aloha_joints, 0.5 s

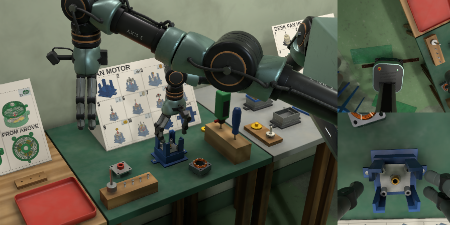R joints 5 42 94 42 -98 -28, 423 -467 108, 2 -1 -100, 86 51 1, 77, tips 0 -47 146, 12 46 146, -12 46 147. L joints 99 -22 10 5 -107 114, 629 -10 472, 3 -2 -100, 2 -100 2, 126, tips 0 75 145, 12 -74 147, -12 -74 147. Torso joints 837. Base. Camera 480 893 964, -3 -87 -49, -100 2 1
[1.728, -0.378, 0.175, 0.081, -1.870, 1.991, 1.00, 0.000, 0.075, 0.145, 0.012, -0.074, 0.147, -0.012, -0.074, 0.147, 0.090, 0.740, 1.638, 0.734, -1.710, -0.495, 0.61, 0.000, -0.047, 0.146, 0.012, 0.046, 0.146, -0.012, 0.046, 0.147, 0.837, 0.000, 0.000, 0.000]

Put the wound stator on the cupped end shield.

[1.721, -0.377, 0.188, 0.078, -1.876, 1.990, 1.00, 0.000, 0.075, 0.145, 0.012, -0.074, 0.147, -0.012, -0.074, 0.147, -0.197, 0.803, 1.979, 0.781, -1.666, -0.415, 0.61, 0.000, -0.047, 0.146, 0.012, 0.046, 0.146, -0.012, 0.047, 0.147, 0.837, 0.000, 0.000, 0.000]
